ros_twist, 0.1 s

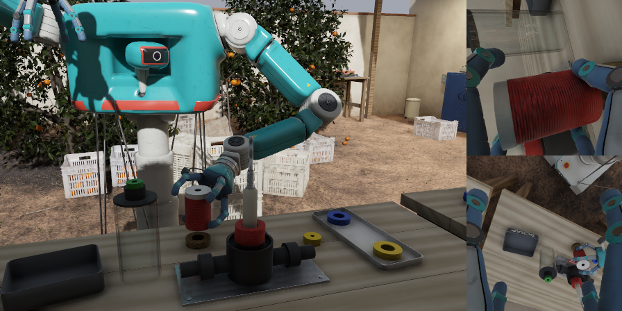R 351 -114 427, -1 0 -100, 0 100 0, 126, tips 0 -73 123, 72 0 123, 0 72 123, -72 0 123. L 443 205 82, 87 -35 -34, -49 -58 -66, 86, tips 0 43 122, 56 0 123, 0 -56 123, -43 0 124. Base. Camera 1150 318 386, -97 -5 -26, -5 100 0

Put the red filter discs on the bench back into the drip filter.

right_twist: {linear: {x: 0.000, y: 0.000, z: 0.000}, angular: {x: 0.00, y: 0.00, z: 0.00}}
right_gripper: {position: 0.126}
right_thumb: {thumb_x: 0.000, thumb_y: 0.000, thumb_z: 0.000}
right_index: {index_x: 0.000, index_y: 0.000, index_z: 0.000}
right_middle: {middle_x: 0.000, middle_y: 0.000, middle_z: 0.000}
right_ring: {ring_x: 0.000, ring_y: 0.000, ring_z: 0.000}
left_twist: {linear: {x: 0.051, y: 0.056, z: 0.181}, angular: {x: 0.04, y: 0.01, z: 0.09}}
left_gripper: {position: 0.070}
left_thumb: {thumb_x: 0.000, thumb_y: 0.000, thumb_z: 0.000}
left_index: {index_x: 0.000, index_y: 0.000, index_z: 0.000}
left_middle: {middle_x: 0.000, middle_y: 0.000, middle_z: 0.000}
left_ring: {ring_x: 0.000, ring_y: 0.000, ring_z: 0.000}
cmd_vel: {linear: {x: 0.000, y: 0.000}, angular: {z: 0.00}}
